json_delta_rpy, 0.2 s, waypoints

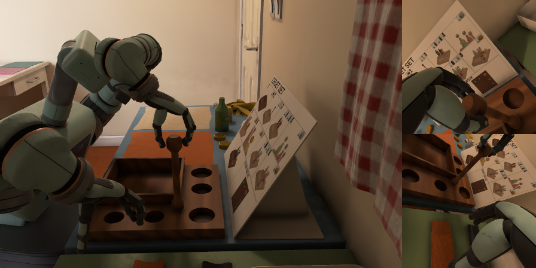R 454 -360 140, 0 0 -100, 57 82 0, 81, tips 13 -10 103, 18 89 104, 3 90 105. L 507 -125 197, 0 0 -100, -94 -35 0, 36, tips 13 -15 105, 17 -63 106, 3 -62 105. Base. Camera 671 -783 482, -15 92 -37, 99 15 -2

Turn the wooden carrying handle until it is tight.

{"right": {"position": {"x": -0.1, "y": 0.0, "z": 0.0}, "thumb": {"thumb_x": -0.1, "thumb_y": 0.1, "thumb_z": 0.0}, "index": {"index_x": 0.0, "index_y": -0.1, "index_z": 0.0}, "middle": {"middle_x": 0.0, "middle_y": -0.1, "middle_z": 0.0}}, "left": {"grip": 0.34, "thumb": {"thumb_x": 0.0, "thumb_y": -4.0, "thumb_z": 0.0}, "index": {"index_x": 1.0, "index_y": 6.0, "index_z": 0.0}, "middle": {"middle_x": 0.0, "middle_y": 5.0, "middle_z": 0.0}}, "base": {"forward": 0.0, "left": -0.1, "turn_left": 0.0}}
